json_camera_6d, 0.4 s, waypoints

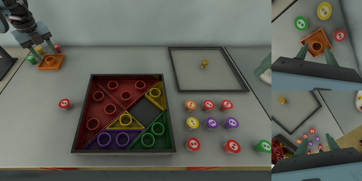R 349 -38 321, 0 58 82, 90 35 -24, 60. L -388 -155 564, 0 57 82, 69 -60 42, 55. Base. Head 0 55. Camera 420, 0 -58 -82
{"right": {"position": [0.349, -0.038, 0.321], "rotation": [0.430, -0.737, 0.522, 0.903, 0.354, -0.244], "gripper": 0.060}, "left": {"position": [-0.388, -0.155, 0.564], "rotation": [-0.727, -0.563, 0.394, 0.687, -0.595, 0.417], "gripper": 0.055}, "base": [0.000, 0.000, 0.000], "head": [0.002, 0.958]}

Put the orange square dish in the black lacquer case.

{"right": {"position": [0.349, -0.038, 0.321], "rotation": [0.430, -0.737, 0.522, 0.903, 0.354, -0.244], "gripper": 0.060}, "left": {"position": [-0.386, -0.146, 0.578], "rotation": [-0.726, -0.564, 0.393, 0.688, -0.595, 0.417], "gripper": 0.055}, "base": [0.000, 0.000, 0.000], "head": [0.000, 0.956]}
